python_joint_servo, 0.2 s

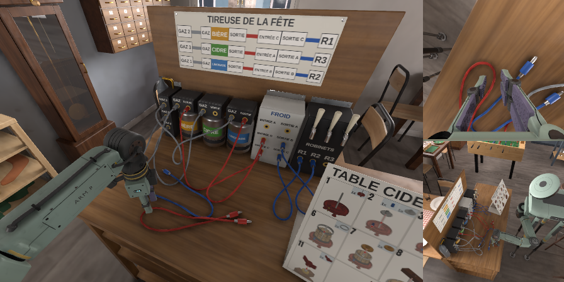R joints -115 90 82 120 -94 -97 50, 462 345 43, 0 0 -100, 82 58 0, 30. Torso joints 603. Base. Camera 235 33 564, 72 30 -63, 38 -92 0
arm.servo_j([-2.014, 1.567, 1.438, 2.093, -1.638, -1.686, 0.872])
arm.gripper.move(0.030)
torso.move(0.603)
base.move(0.000, 0.000, 0.000)

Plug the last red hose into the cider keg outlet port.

arm.servo_j([-2.006, 1.593, 1.384, 2.092, -1.688, -1.720, 0.859])
